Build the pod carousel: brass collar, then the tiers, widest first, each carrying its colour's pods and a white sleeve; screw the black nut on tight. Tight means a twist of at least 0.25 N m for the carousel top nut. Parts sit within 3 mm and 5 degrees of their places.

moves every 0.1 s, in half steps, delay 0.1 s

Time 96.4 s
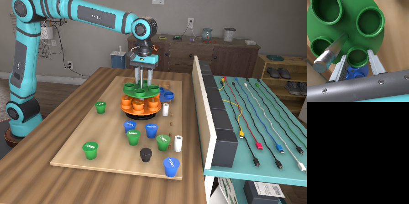C527 R491591474500600500406500535045

R499514504500500500508
R499504502
hold
hold
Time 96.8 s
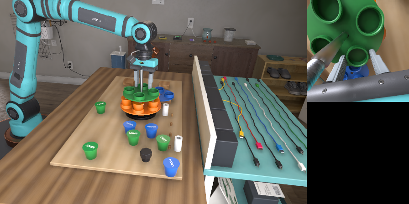C527 R491593474500600500406500535053

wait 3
R497482503
R494464501
R481438496500494500500
R465422490500488500500
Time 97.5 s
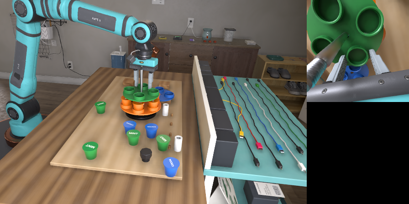C527 R490591474500600500406500535053

R440424481500478500500
R420438474500472500506
R398466467500464500500
R382494460500460500500
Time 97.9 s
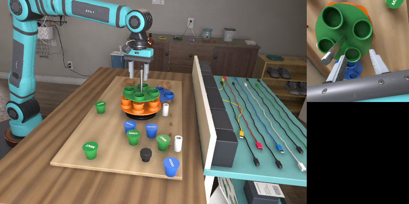C527 R482581471500600500403500525059

R373518458500458500500
R370536457500456500500
R373552460500456500500
R380564463500458500500
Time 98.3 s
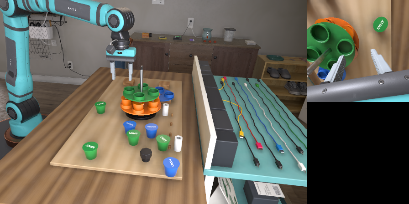C527 R464583464500600500400500503059

R396576469498466500500
R418580474498476500500
R445572484
R467558489500494502500
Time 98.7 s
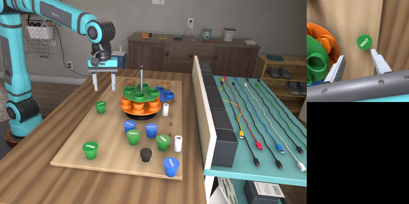C527 R449595459501600500401501485059

R483536496
R492518500
hold
hold
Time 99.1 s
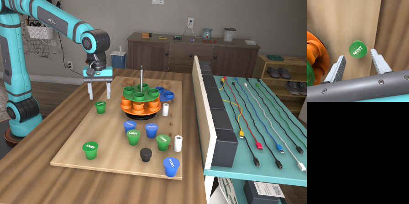C527 R446601458500600501401500484059

hold
R498512500
R500526498498500499500
R500540498
R500544500
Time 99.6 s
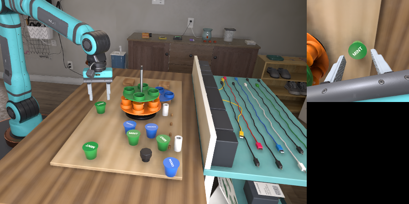C527 R446603458500600500401500484059

R499536502
R499524502500500500497
R498514500500500500496
hold
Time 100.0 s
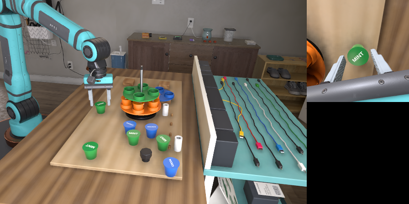C527 R447609458500600500401500484055

R498504500500500500497
hold
R499498502500500500497
hold
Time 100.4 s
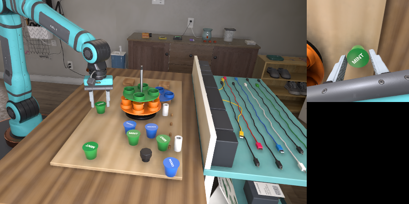C527 R447610458500600500401500484049

R499496502500500500497
hold
R499498502500500500497
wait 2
R498498500500500500496
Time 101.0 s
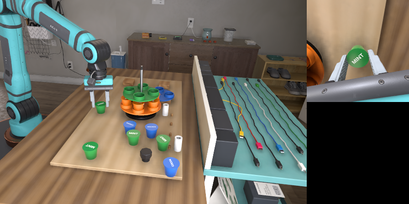C527 R447610458500600500401500484046

R498498500500500500508
hold
hold
R496498501
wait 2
R498482500
R502464501500498500500
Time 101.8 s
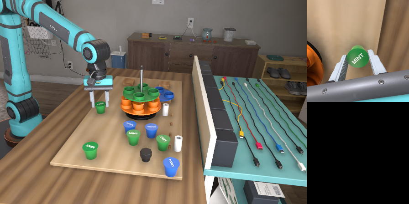C527 R446609458500600500401500484046

R513436503500492500500
R524414507500482500500
R539398507498470499500
R552390510500460500500
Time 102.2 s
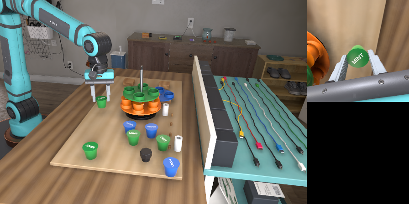C527 R449599458500600500403500477046

R562388512500456500500
R573392511500452500500
R583404513500452500500
R592418515500452498500
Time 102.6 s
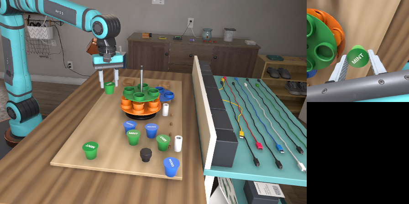C527 R459583459500600500411500455046

R597446518500458498500
R594474515500466498500
R573502513
R547520509500488500500
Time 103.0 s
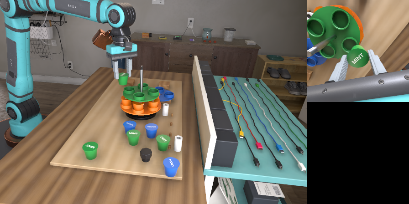C527 R474577462500600500421500438046

R522520505
hold
hold
hold
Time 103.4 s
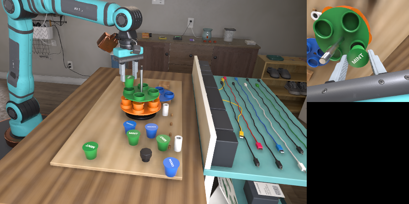C527 R476580462500600500423500436046

hold
R499498502
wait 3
R499496504
hold
hold
R499504504
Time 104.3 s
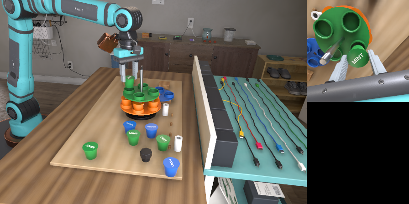C527 R477580462500600500423500436046

R499512504
R499524504
R499528502
R497526503
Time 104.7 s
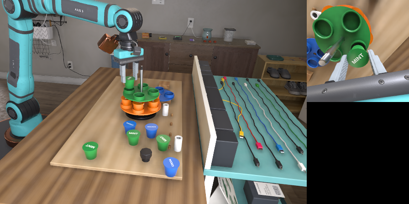C527 R477582463500600500423500436046

R498520500500500500510
R499512502498500500507
hold
hold
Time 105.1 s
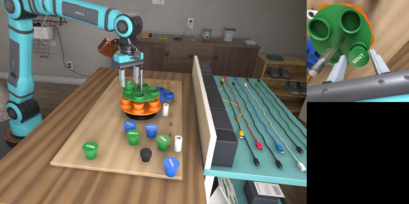C527 R477586463500600500423500437053

hold
hold
R496480501
R498462500
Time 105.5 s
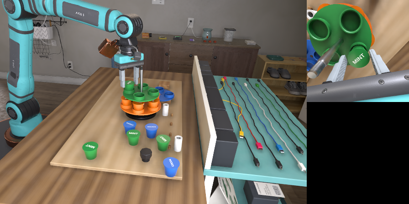C527 R477586463500600499423500436053

R497440495
R494432485500502498500
R490442459500508498500
R484464434500514500505
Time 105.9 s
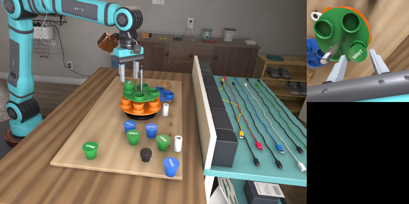C527 R476577461500600499422500437053

R481496404500524500500
R478522384500530500500
R484540372500536500500
R491550366500538500500
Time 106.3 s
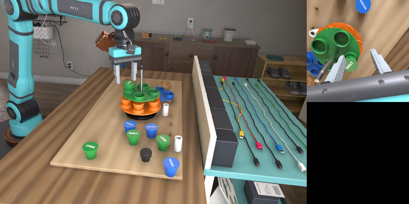C527 R474579445500600500414500448058

R507556367500540500500
R522556367500540500500
R537556372498540500500
R546558376498538500500
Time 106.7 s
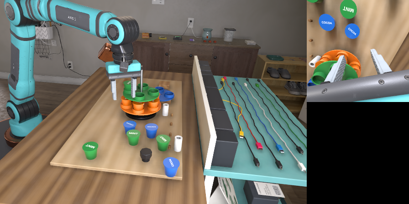C527 R477587425500600500406500467058

R549560387498534499500
R547562403498526499500
R535556430500518498500
R522546454
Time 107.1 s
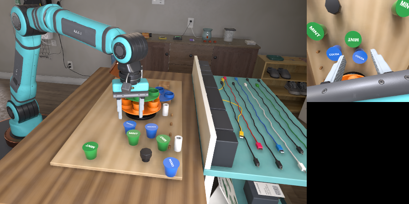C527 R484597409500600500402500482058

R511530477
hold
hold
hold
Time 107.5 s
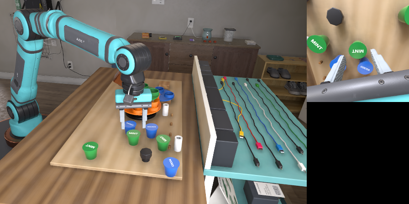C527 R486601406500600500401500484058

hold
R498512500
R498526500
R498538499
R498542500
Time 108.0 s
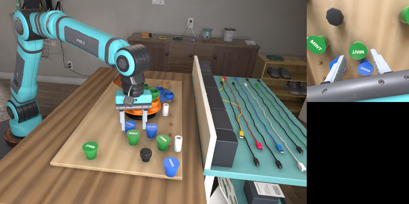C527 R486603406500600500401500484058

R496534501
R497526503498500500497
hold
R499506502500500500497
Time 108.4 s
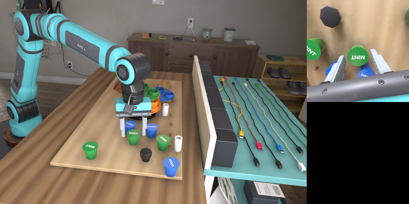C527 R486609406500600500401500484055

R499502502500500500500
R498500500500500500497
hold
R499496502500500500497
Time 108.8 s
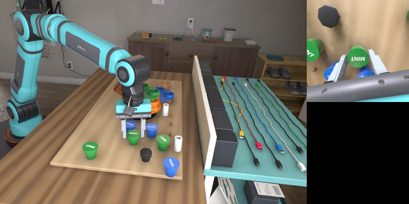C527 R486610406500600500401500484050

hold
R499496502500500500497
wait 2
R498480500
R499460502
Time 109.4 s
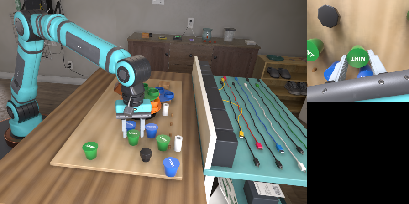C527 R486610406500600500401500484046

R501426506500502500500
R508398515500506500500
R517378529500510500500
R529370544500516500500
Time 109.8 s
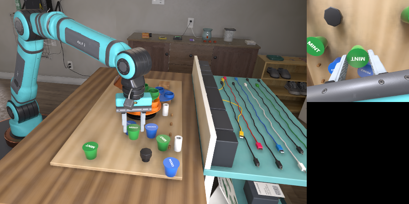C527 R486600407500600500401500485046

R542378564500520500500
R554390582500522500500
R566410597500524500500
R575426609500524498500
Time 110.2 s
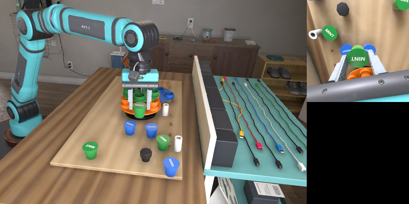C527 R493582416500600500400500495046

R581442616500524498500
R583450622500524498500
R582456627500524500500
R576460630500524500500
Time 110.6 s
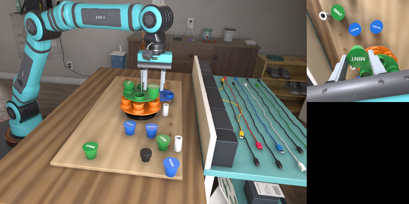C527 R505573433500600499400500508046

R560466632500524500500
R537474629500522500500
R501486623500520498500
R465500613500520498500
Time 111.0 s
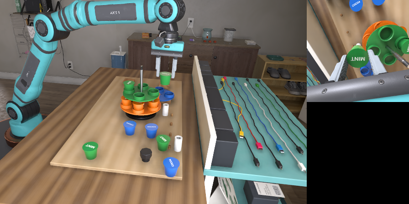C527 R513569452499600499402499520046

R427514600501520498500
R401526585502522500500
R390540572502518500500
R393546560500514500500
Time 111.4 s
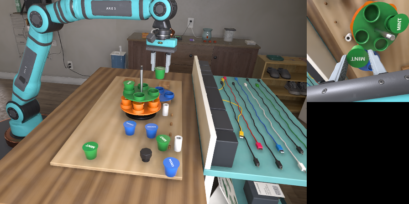C527 R504571467500600499405500531046

R416548545
R444544532500504500500
R469530518
hold
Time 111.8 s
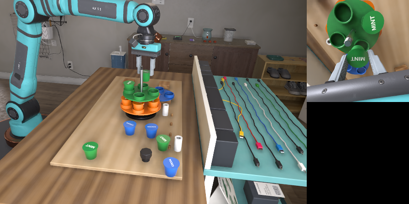C527 R491579473500600499406500535046

hold
hold
hold
R499506502
R499514502502500500500
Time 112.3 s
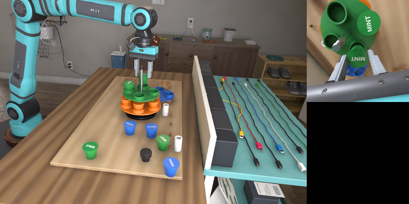C527 R490580474500600499406500535046

R499524502
R499528502
R499526502
R499522502500500500507
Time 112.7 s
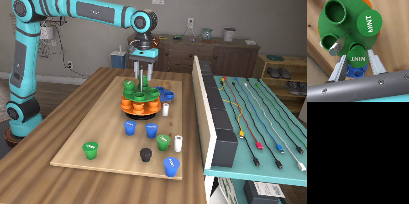C527 R490584474500600500406500535046

hold
hold
hold
hold
